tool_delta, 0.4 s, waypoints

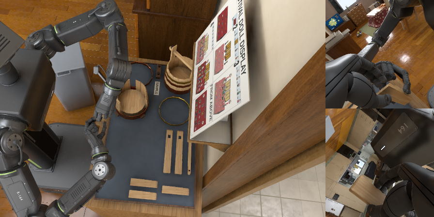R -193 955 427, 30 6 95, -93 -18 31, 26, tips 13 20 104, 20 58 105, 6 59 105, -9 36 47, -18 35 43. L -177 886 433, -19 98 4, 32 3 95, 20, tips 13 -23 104, 20 -56 106, 6 -56 105, -8 -34 55, -18 -33 50. Base. Camera 1183, 6 89 46, 100 -6 0

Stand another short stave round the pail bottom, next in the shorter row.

R500500500500500500485t501512497i498493498m500494498r500500500l500500500 L500500507499500500483t500493500i500512500m500509500r500500499l500500500 B500500500
